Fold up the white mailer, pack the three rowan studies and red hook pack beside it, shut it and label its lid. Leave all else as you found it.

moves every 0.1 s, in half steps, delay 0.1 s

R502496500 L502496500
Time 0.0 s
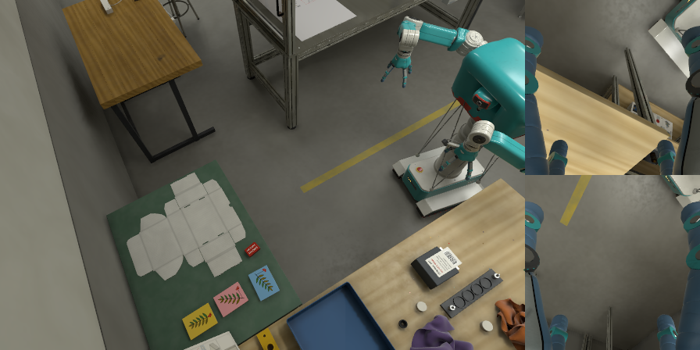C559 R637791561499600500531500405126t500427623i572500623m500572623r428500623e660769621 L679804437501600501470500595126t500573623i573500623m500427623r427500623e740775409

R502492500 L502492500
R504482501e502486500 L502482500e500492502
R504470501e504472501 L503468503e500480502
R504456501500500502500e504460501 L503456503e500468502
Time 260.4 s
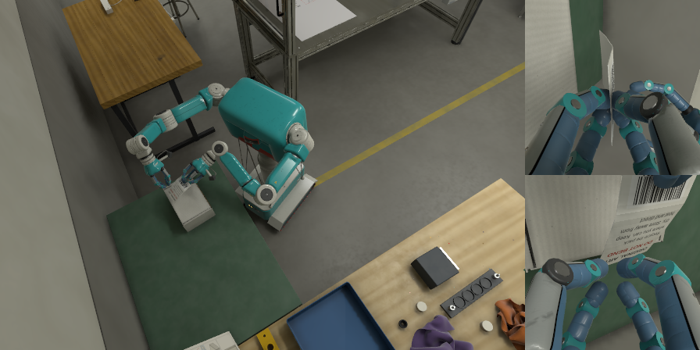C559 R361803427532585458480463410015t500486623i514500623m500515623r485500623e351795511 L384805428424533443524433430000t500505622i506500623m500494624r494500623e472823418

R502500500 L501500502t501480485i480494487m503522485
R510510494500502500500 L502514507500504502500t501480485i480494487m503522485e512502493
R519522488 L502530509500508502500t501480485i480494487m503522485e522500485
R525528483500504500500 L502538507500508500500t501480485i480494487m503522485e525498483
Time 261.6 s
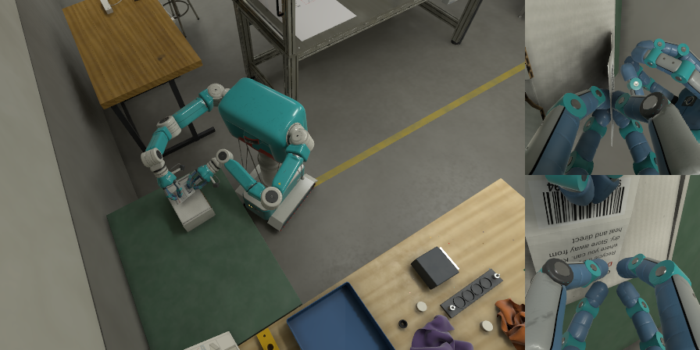C559 R371820419530585456475462411015t500486623i514500623m500515623r485500623e352805508 L385821430421532447520433428000t500505622i506500623m500494624r494500623e479823413

R505528505 Lt501480485i480493487m503522485
R501522504 Lt501480485i480493487m503522485
R499516506 Lt501480485i480493487m503522485
R496514507 Lt501480485i480493487m503522485
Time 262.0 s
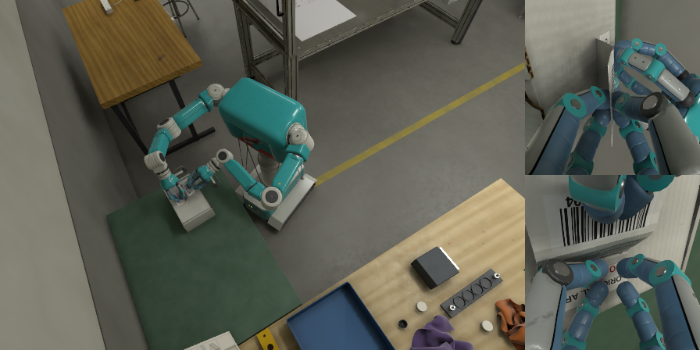C559 R372824420530584455475462411014t500487622i514500623m500515623r487500622e350809510 L385821430421532447520433428000t500505622i506500623m500494624r494500623e479823413

R496516507t500498501 Lt501480485i480493487m503522485
R497516505t500496502 Lt501480485i480493487m503522485
Rt500494503r494500502 Lt501480485i480493487m503522485
Rt500493503r493500503 Lt501480485i480493487m503522485
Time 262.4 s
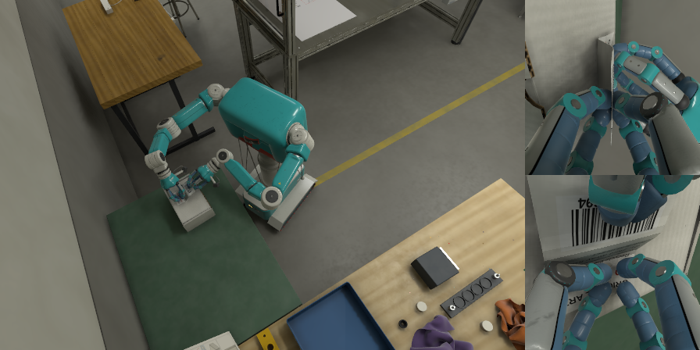C559 R371825421530584455475461411011t500490621i514500623m500515623r490500621e350810511 L385821430421532447520433428000t500505623i506500623m500494624r494500622e479823414

Rt500492504r492500503 Lt501480485i480493487m503522485
Rt500491504r492500504 Lt500491494r510500494
Rt500490505r491500504 Lt500506499i488500493m500514492r496500500
Rt500489505r490500505
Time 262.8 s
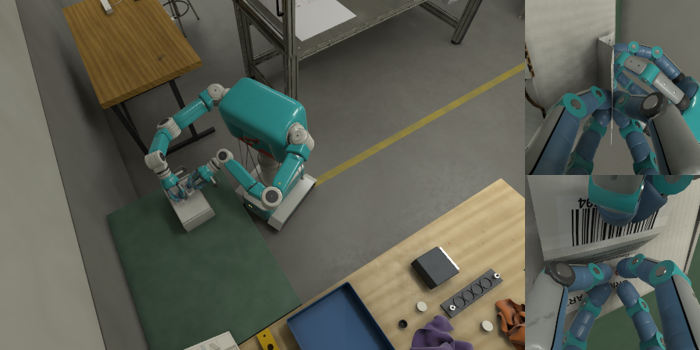C559 R371825421530584455475461411011t500490621i514500623m500515623r490500621e350810511 L385821430421532447520433428000t500507623i506500623m500494624r493500623e479823413

Rt500488505r489500505 Lt500506499r496500500
Rt500487505r488500505 Lt500507499r496500500
Rt500486506r487500505 Lt500507499r496500500
Rt500485506r486500505 Lt500507499r496500500
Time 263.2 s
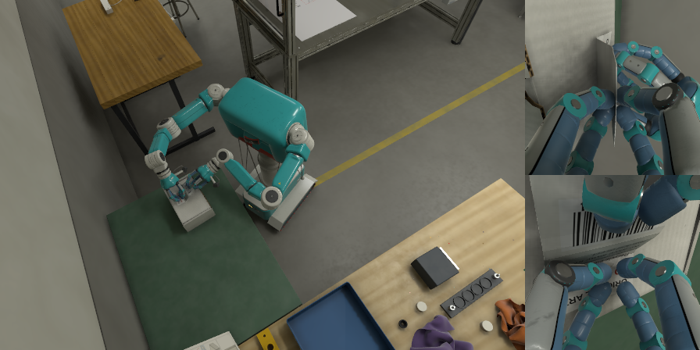C559 R371825421530584455475461411012t500490621i514500623m500515623r489500621e350810511 L385821430421532447520433428008t500515621i506500623m500494624r488500623e479823414

Rt500484506r485500505 Lt500510501i488500493r496500500
Rt500483506r485500505 Lt500512502r496500500
Rt500483506r484500505 Lt500510502r496500499
Rt500483506 Lr496500499
